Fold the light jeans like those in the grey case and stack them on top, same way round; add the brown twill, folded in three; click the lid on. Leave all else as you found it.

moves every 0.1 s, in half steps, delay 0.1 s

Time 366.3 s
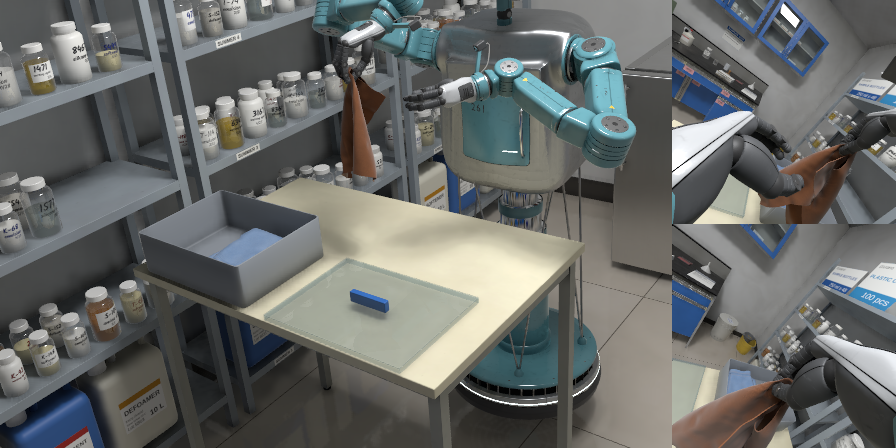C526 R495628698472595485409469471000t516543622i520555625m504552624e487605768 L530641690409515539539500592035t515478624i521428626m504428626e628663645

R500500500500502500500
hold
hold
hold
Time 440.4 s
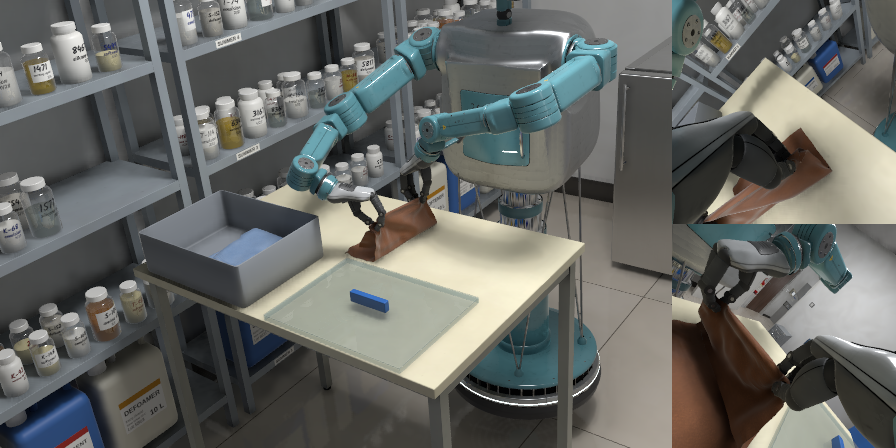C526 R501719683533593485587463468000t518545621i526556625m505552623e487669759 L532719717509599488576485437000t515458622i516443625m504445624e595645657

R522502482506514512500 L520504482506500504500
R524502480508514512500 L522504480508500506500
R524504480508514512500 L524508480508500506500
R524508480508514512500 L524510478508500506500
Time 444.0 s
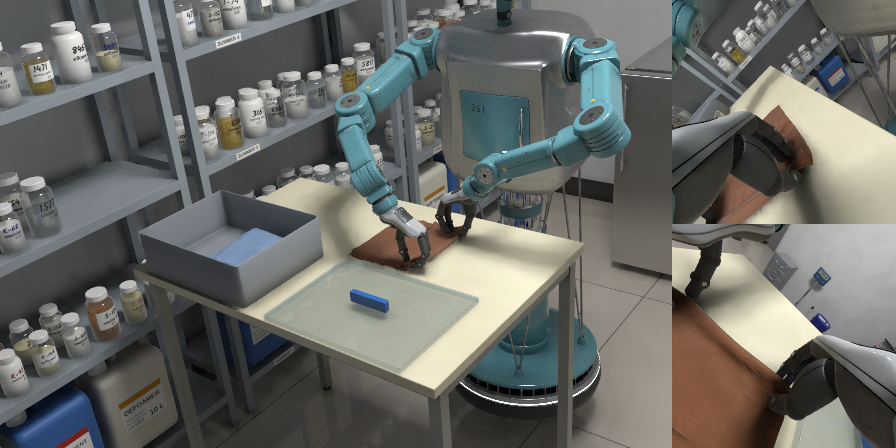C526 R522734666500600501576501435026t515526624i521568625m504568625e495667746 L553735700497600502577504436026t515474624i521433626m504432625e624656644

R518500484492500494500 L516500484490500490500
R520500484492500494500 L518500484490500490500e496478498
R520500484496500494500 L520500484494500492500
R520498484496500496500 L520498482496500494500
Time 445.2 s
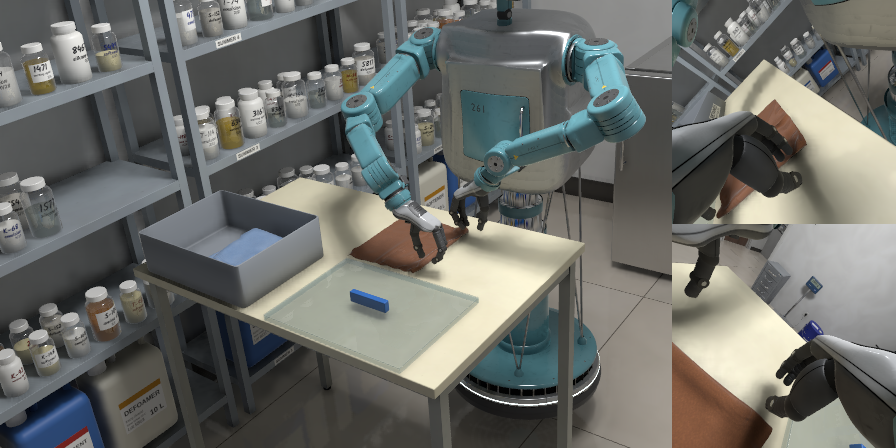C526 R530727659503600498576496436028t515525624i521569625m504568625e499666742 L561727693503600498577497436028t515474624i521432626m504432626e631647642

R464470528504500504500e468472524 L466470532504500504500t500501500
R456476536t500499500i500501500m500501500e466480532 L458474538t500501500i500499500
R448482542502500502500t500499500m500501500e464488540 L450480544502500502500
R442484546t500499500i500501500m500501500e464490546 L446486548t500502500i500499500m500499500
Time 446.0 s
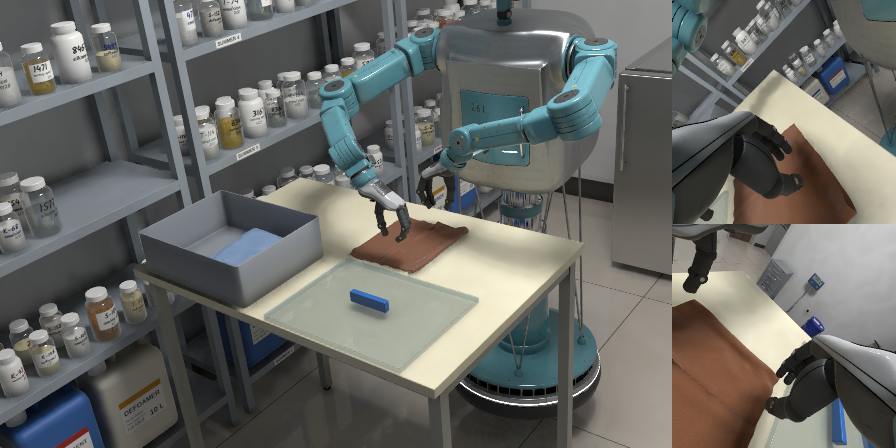C526 R508719676500600500576500435031t515524624i521570625m504570625e484659759 L540720712500600500577500436032t515477624i521430626m504430626e607648649

R452502538 L456502542
R460502532 L462504536
R470504524 L470504526
R478504518 L478502520e476498518
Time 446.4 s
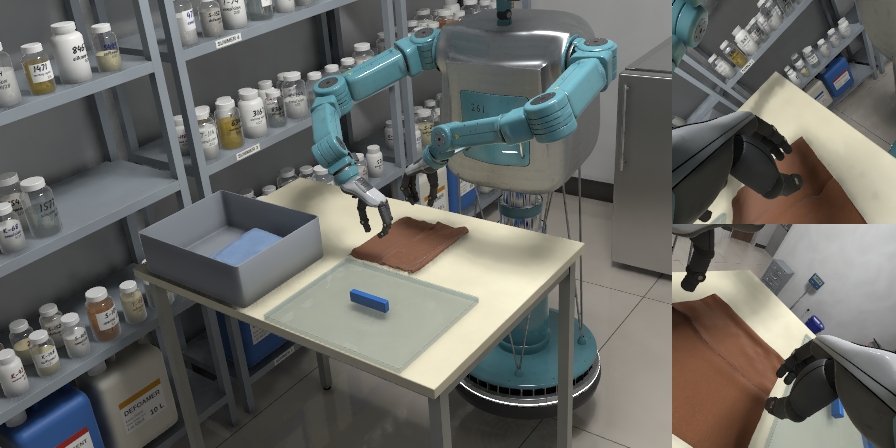C526 R499720683500600499576500435031t515524624i521570625m504570625e481659765 L532720719500600500577500436032t515477624i521430626m504430626e600649654

R486504512 L488502512
R492502508 L494502506
L498502502
hold
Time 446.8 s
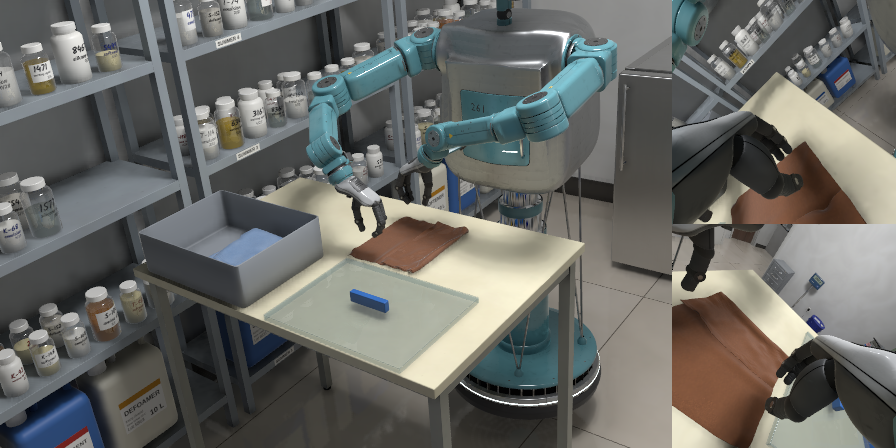C526 R497720685500600500576500435031t515524624i521570625m504570625e480659768 L529721721500600500577500436032t515477624i521430626m504430626e596649657

hold
R498500502 L498500502
R496502504 L494500504
R492502506500500498500 L490500508
R488502510 L486502510
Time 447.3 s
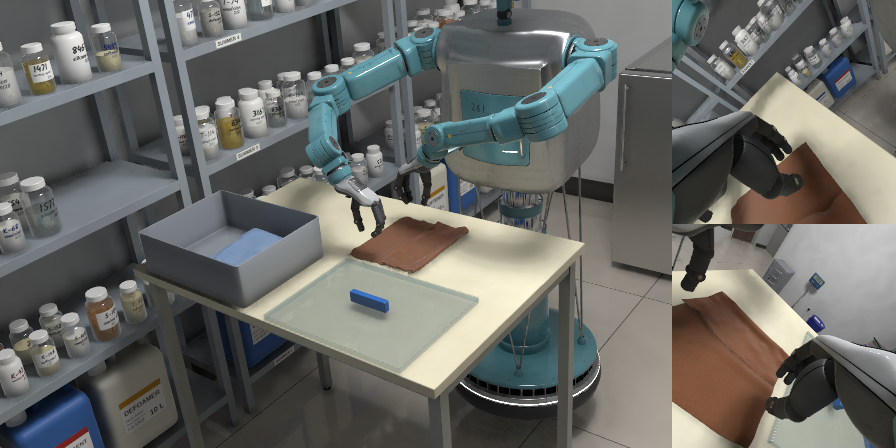C526 R496721685500600500576500435031t515524624i521570625m504570625e480659768 L528721721500600500577500436032t515477624i521430626m504430626e595649657

R482504514498500498500 L482504514
R480508518 L476506518
R476512522498500498500 L472510522
R474518524498500498500 L470514524
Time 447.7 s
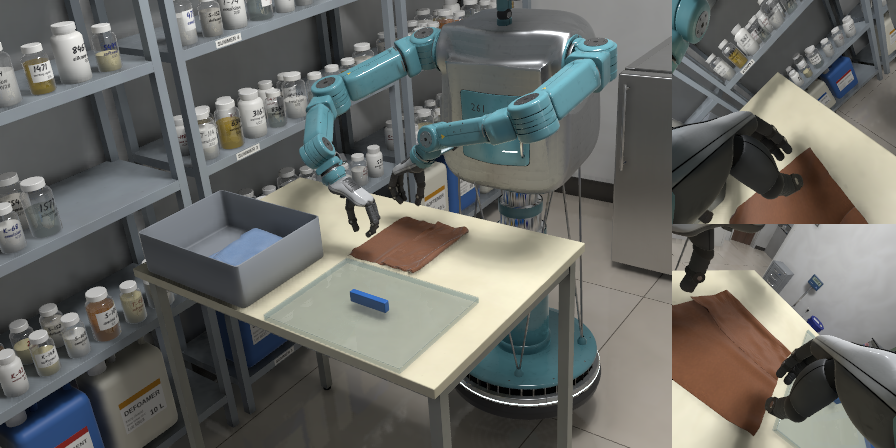C526 R492722689501600499576498435031t515524624i521570625m504570625e479660770 L524722725500600500577500436032t515477624i521430626m504430626e592651660

R474524522498500498500 L470522524e476528530
R476532520498500498500 L472530522e484546528
R484538512 L480538512e496556522
R494538504 L490540506e506556516
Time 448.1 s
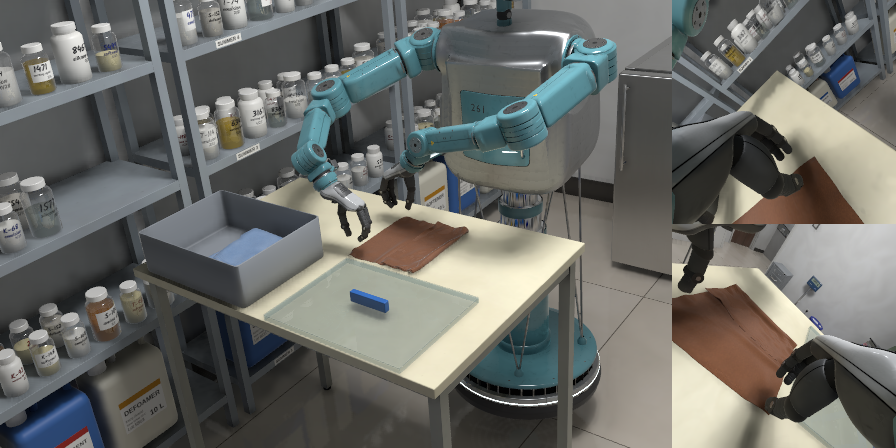C526 R487727693503600497576496435031t515524624i521570625m504570625e479663774 L518727729500600500577500436032t515477624i521430626m504430626e587657666

R500536500 L498538502e512552512
R500532500 L500534500e514548512
R500526500 L500528498e512538510
R502518500 L500522498e508530508
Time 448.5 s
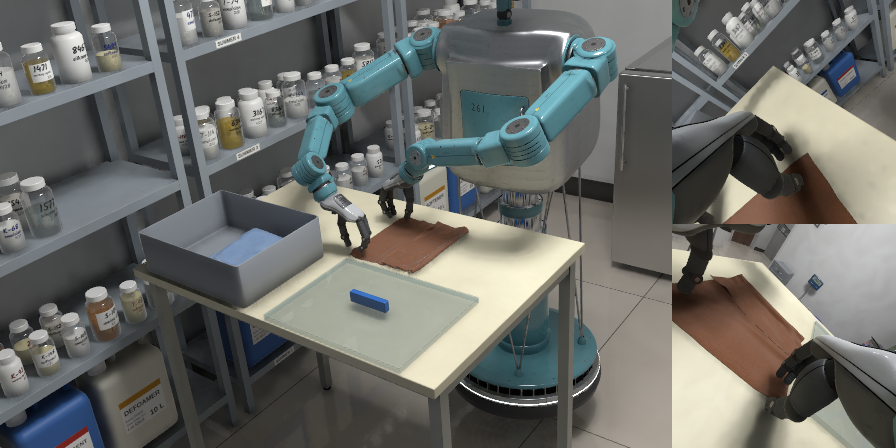C526 R487735693503600497576496435031t515524624i521570625m504570625e481667773 L517734730500600500577500436032t515477624i521430626m504430626e589668669

R500512500 L500514500e506522506
R500508500 L500508500e506518504
Rt500499500 Le504510502
Lt501499500
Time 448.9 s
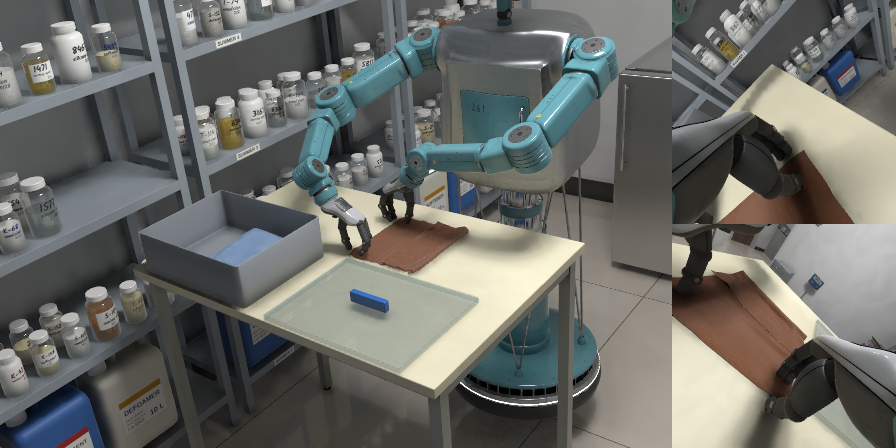C526 R487737693503600497576496435031t515524624i521570625m504570625e481668772 L517737730500600500577500436032t514477624i521430626m504430626e591673671

hold
Li499499500
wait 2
R502504500504500504500 L500506500496500494500
R502504500508500508500t500501500i500498500m500498500 L498506500492500488500t501497501i500502500m500502500e486502518
R502504498506500506500t501504500 L500506500492500490500t501497500i500503500
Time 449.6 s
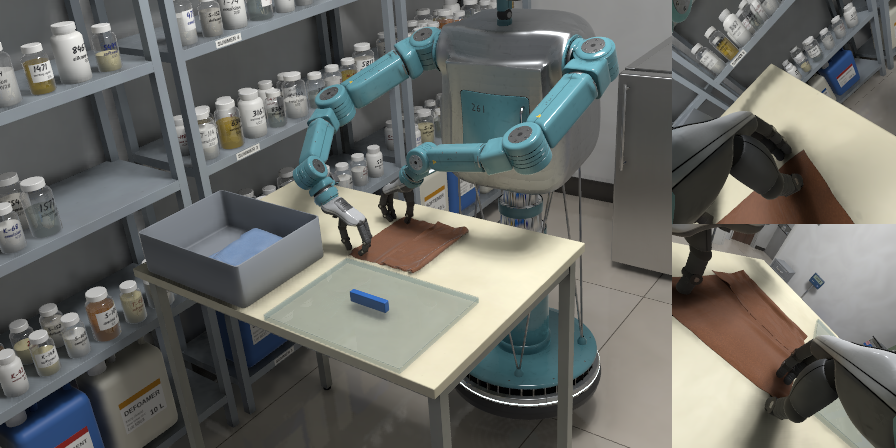C526 R487737693501600499576499435031t515524624i521570625m504570625e481667771 L517737730502600498576497436032t515477624i521430625m504430625e589673672

Rt501509498i500495499m500497499 Lt501491498i500506499m500504499e502514510
R502504498502500502500t502517496i499490498m500495499 L504508496t501484496i500512497m500507498
R502504498t500500501i500499500m500499500 L506508494498500498500e508516504
R502502498t500498501i500501501 L506506494496500496500t501483495i500512497m500507498e506516504
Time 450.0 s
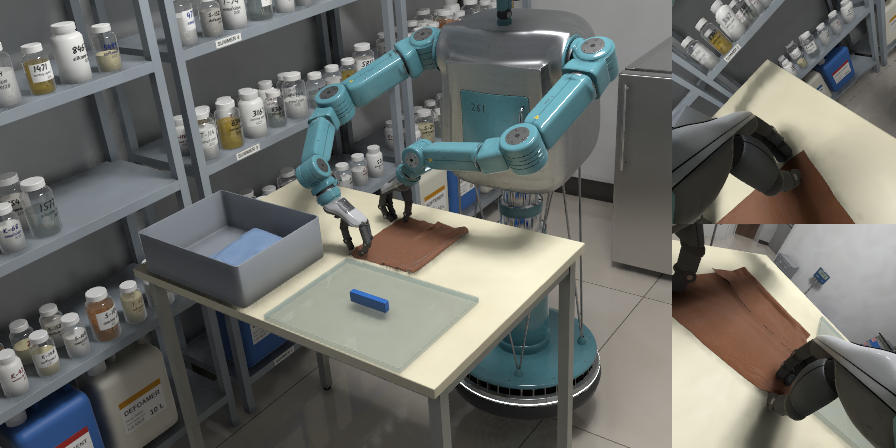C526 R487737693499600501576502435019t516532623i521565624m504567624e481667771 L517737730505600496576494436018t516468623i520436624m504434625e589674673

R502502498t500507499i500495499m500497500 L504504496t501490497e504514504
R504502496t502522492i500486496m500493498 L504502496t501491497i500507498m500504499e504510504
R504502496t502525489i499484494m500491497 L504500496498500498500i500506499m500504500e504510504
R506502494502500502500t502519492i499487496m500492498 L504500496496500496500t501488495i500510497m500506499
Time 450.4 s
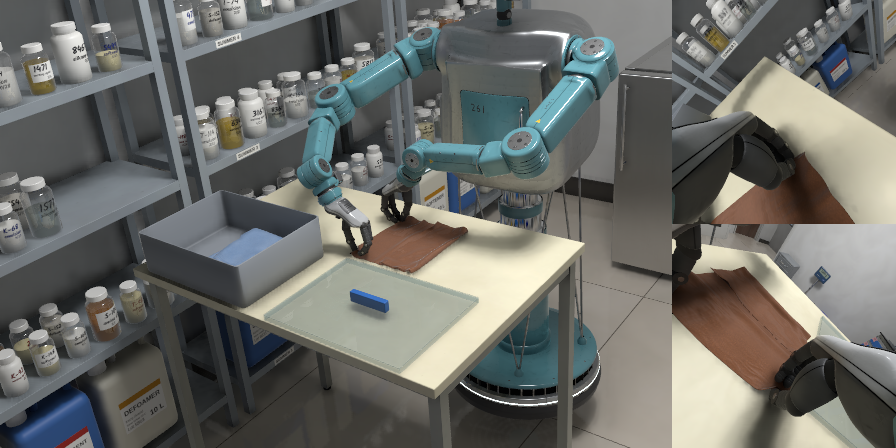C526 R488737692498600502576502435005t516540622i521558623m504562624e482667770 L518737729506600495576492436000t517456620i521445622m504441622e591677674

R508500494i499488496 L504500496494500494500t502486494i499511496m500506499
R508500494502500504500m501496499 L506502494492500490500t502485494i499512495m500505499
R506502494t502517492i500485494m501494498 L506502494492500490500t499508505i500498503m500498504
R504502496502500502500t502518492 L502502498494500494500t499507505m500499504
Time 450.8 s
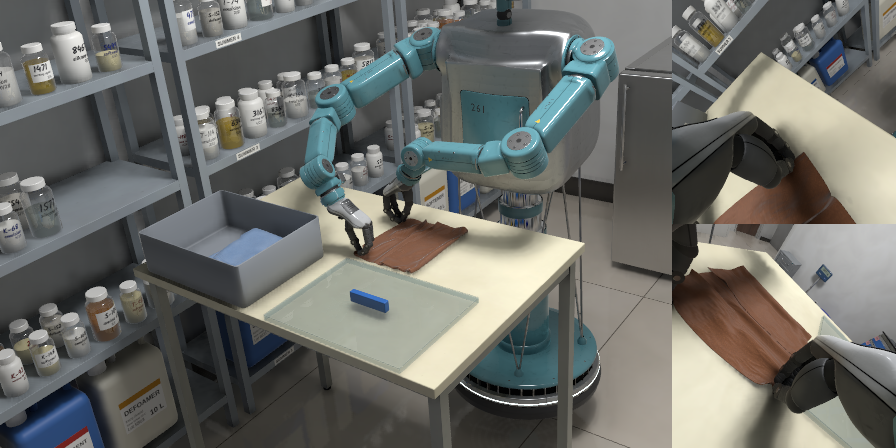C526 R489737691497600503576504435000t516544621i520558624m504557623e482666769 L520737728511599491576486436000t516453620i521446623m504447622e590677675

L502504498t500505504i500500502m500501503
Ri499484494m500494498 Lt500498501i500503500m500505500
Rt502519491 Lt500496500i500504500m500506499
Rm500493498 Lt500495500i500504500m500506500
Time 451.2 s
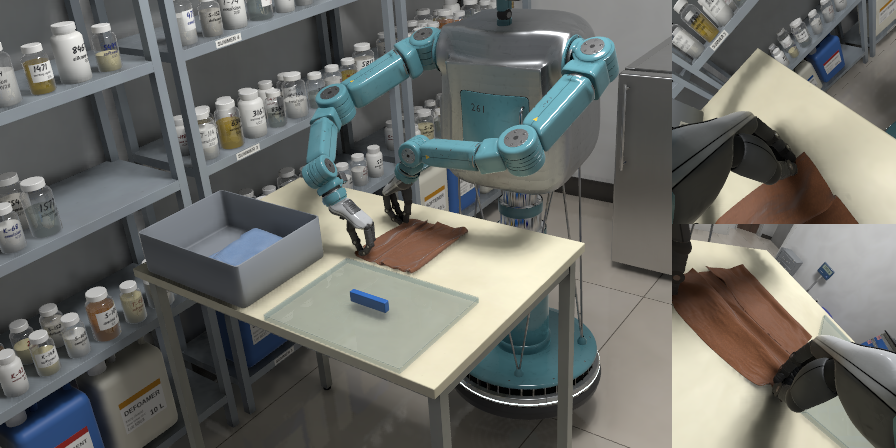C526 R490737691496600503576506435000t516544621i521557624m504556623e482666768 L520737728513598488575482437000t515459625i521447625m504448626e589676675

Ri499484493 Lt500495500i500504500
R500500500t502521490m500493497 L500500500500500500500t501494499i500505499m500503500
Ri499484493 Lt502485495i499508497m500505497
Rm500493497 Lt503472489i498517492m501509495
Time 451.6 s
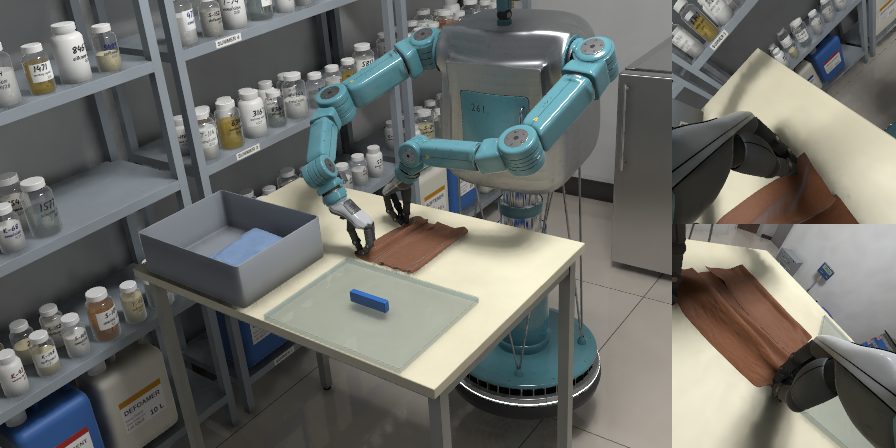C526 R490737691496600504576506435000t516544621i522555624m504555624e482666768 L520736727513598488575482437000t514459626i521449626m504452626e589676675

Rt503516492i498487494 Lt504465484i497522489m501512493
hold
Rt504515493m501495498
Ri497487494
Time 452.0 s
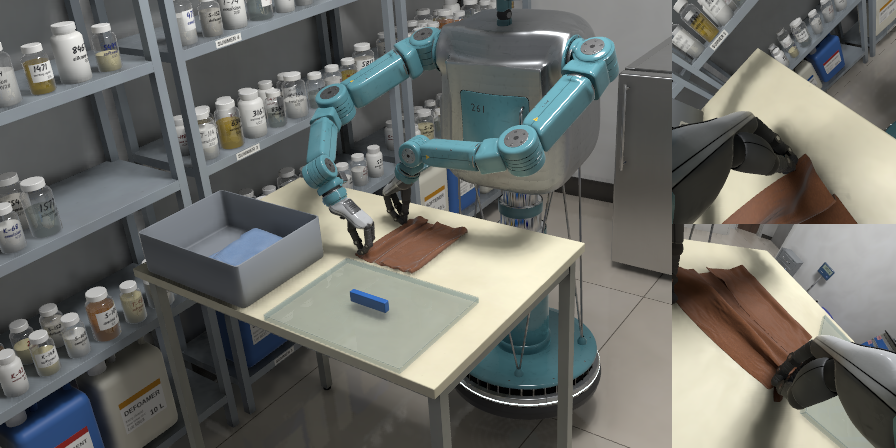C526 R490737691496600504576506435000t514551619i523552623m504551622e482666769 L520736728513598489575482437000t515454625i522450626m506453625e589676675

hold
Rm500495498
Rt503514493i496486494 Lm499510494
Lt504470485i496521490
Lt503480490i497514493m499505496
R498498500t504515492i498485493m501495498 L498496500t501491496i498508497m499502498
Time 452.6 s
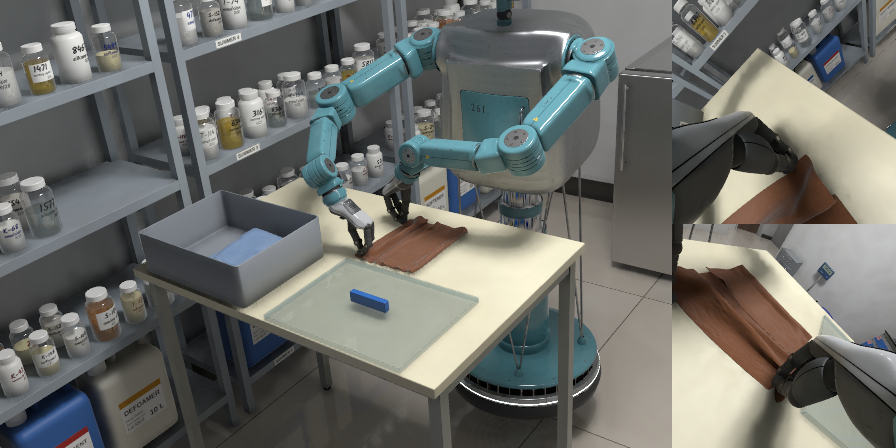C526 R490737691496600504576506435000t514551619i522552624m504551623e482666769 L520736728513598489575482437000t515454625i522450626m505453625e589676675

R496494502 L498492502502500502500t500507500i499496500m500492501
R496488504m501494498 L496488502504500504500t501504500i499499499m500495500
R496484504500500502500i495488494 L496486502504500504500t500508500i500494500m500493500
R496480504502500502500t503515492i495490495 L498482502504500504500t501502500i500499500m499497500
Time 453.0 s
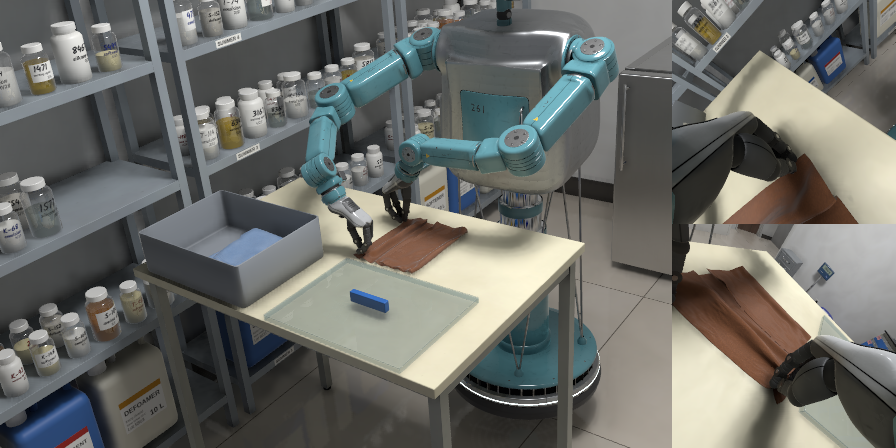C526 R489736691496600504576506435000t515552619i524547622m504552623e481665769 L519735728512599490576484436000t515458624i521447626m505449625e589676675

R500478502 L498482502506500506500t501507500i500494500m499493500
R502478502502500502500i500489495 L498484502506500506500t500502500i500498500m500497500
R504478500i501489494m501492496 L498488500504500504500t500507500i500493500m500493500
R502478500502500502500 L498488502504500504500t500502500i500498500m500498500
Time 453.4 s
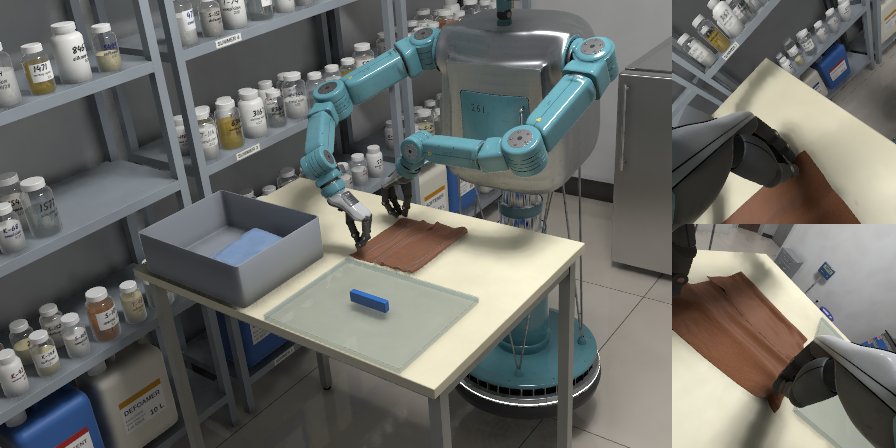C526 R489731692494600505576507435000t511551620i518548622m503553624e480663770 L519731728508599493576490436006t515464624i521443625m504443625e590676673

R504480500 L500490502504500504500t500507500i500493500m500493500
R506480500502500502500t506513494i500491496m502493497 L500492500502500504500t500502500i500498500m500498500
R506482500t504505497i501496499m501496499 L500494500502500502500t500507500i500493500m500493500
R506486500t502497500i502501501m500499500 L500494500502500502500t500508500i500493500m500493500
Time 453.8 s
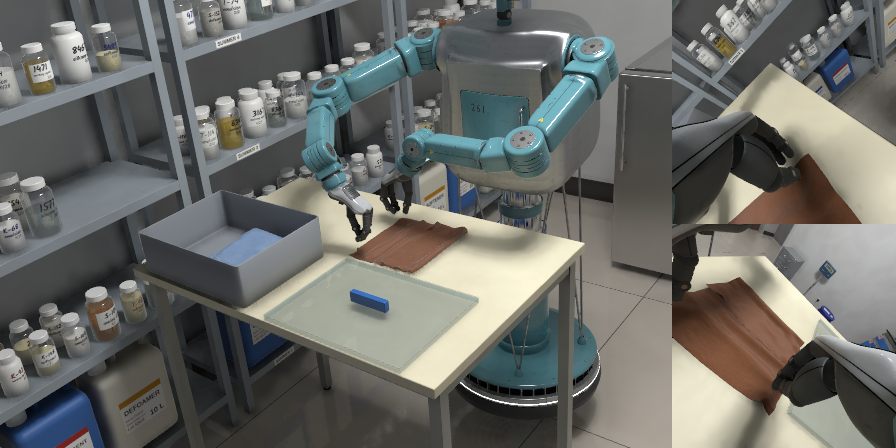C526 R490726692493600506576509436000t512552620i520548623m504553624e479660771 L518729729505600496576494436017t515469624i521437626m504437625e591676672

R504492498502500500500t501490502i502506503m500501501
Rt500490502i501506503m500502501
R502498498
Ri501504502
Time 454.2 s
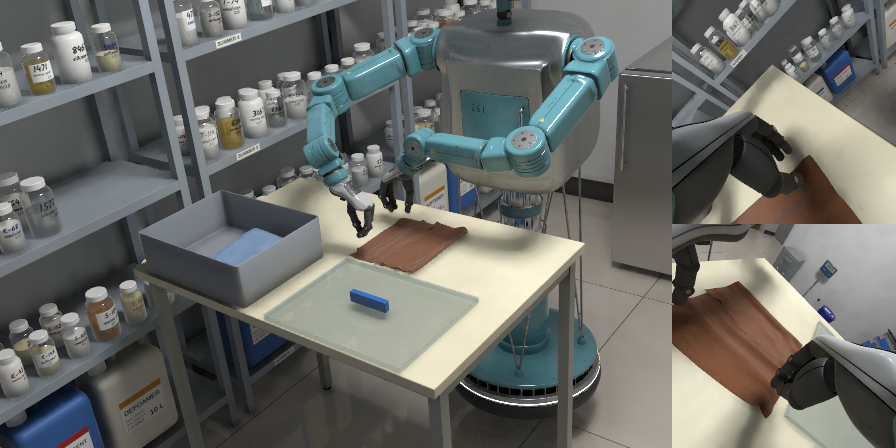C526 R491725691492599507576510436000t513549619i523550625m504552624e479660770 L518728729504600497576495436031t515476624i521430626m504430625e592676671

hold
Rt500494502i500498500m500497501
hold
Rt501491502i500509500m500507500
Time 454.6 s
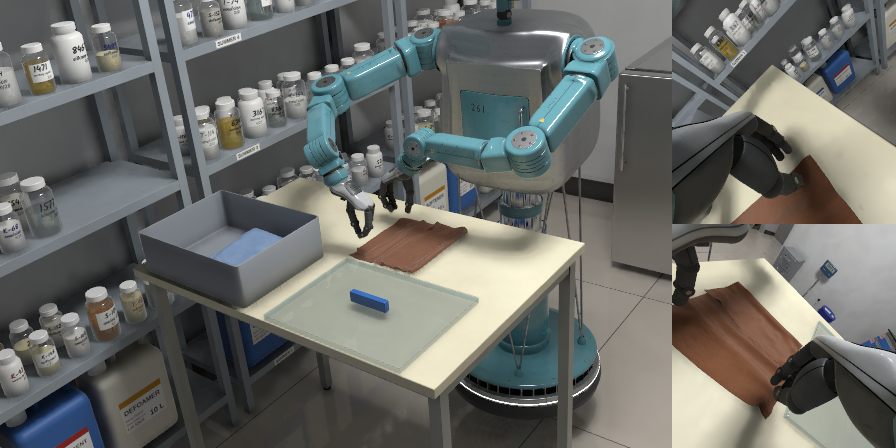C526 R491724691492599507576510436000t513541622i524554627m503554626e479659770 L518729729504600497576495436031t515477624i521430626m504430625e592676671

R500502500i500509500 L500502498
R500506500i499507500 L502504498
R500510498498500500500t501496500i498505499m500506500 L502506496
R502514498t501496500i498504499m500504500 L504506496t500499500i500501500
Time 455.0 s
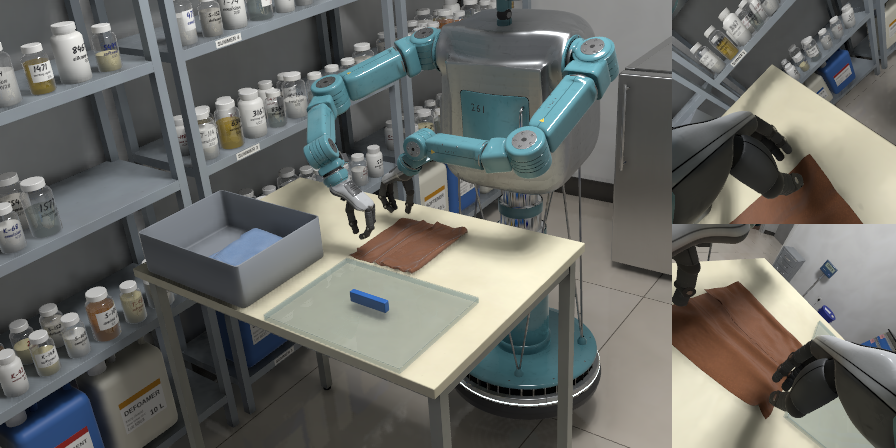C526 R491725691492599507576510436013t514533624i523561627m503560626e479660770 L518729728504600497576495436031t515477624i521430626m504430625e592676671

R502518498498500498500t501496501i499505499m501504500 L504510496
R502520496t501496501m501504500 L506512496502500502500m500501500
R502520496498500498500t500496501i500504500m501504500 L506512494t500499500
R504520496498500498500m500503500 L506510494t500498500i500502500
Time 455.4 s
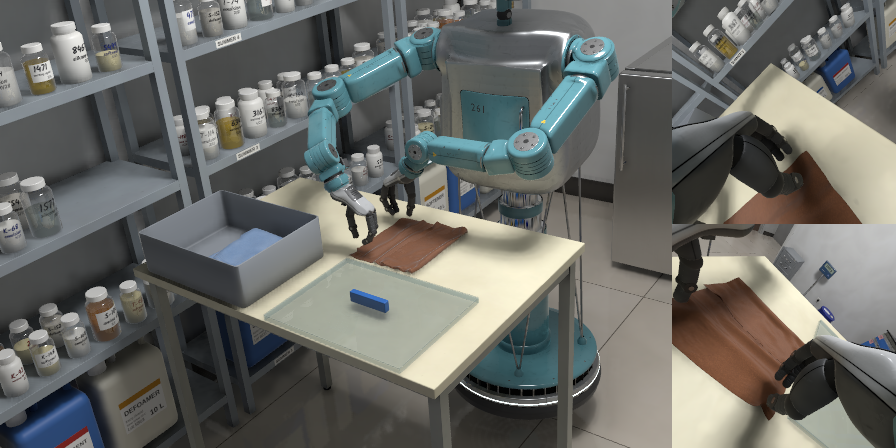C526 R491728691493600505576509435022t515528624i521565625m504565626e480662770 L519731728504600497576495436030t515476624i521431626m504430625e593677671

R502520496498500496500 L506510494t500499500i500501500m500501500
R502518496 L504510494t500499500
R502514496498500498500 L504510496
R502510498 L504506496
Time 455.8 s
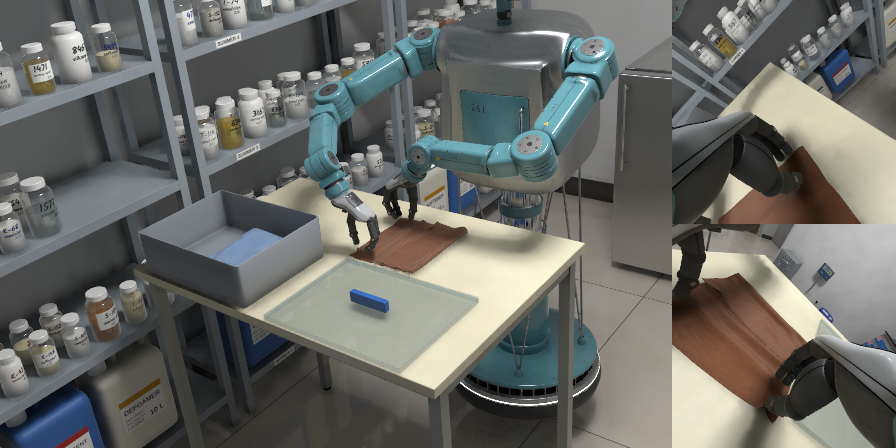C526 R492732690495600504576506436027t515526625i521568626m504568626e481665769 L520733726503600497576496436028t515475624i521432626m504431625e595678670

R502506500 L502504498
R500504500
hold
hold
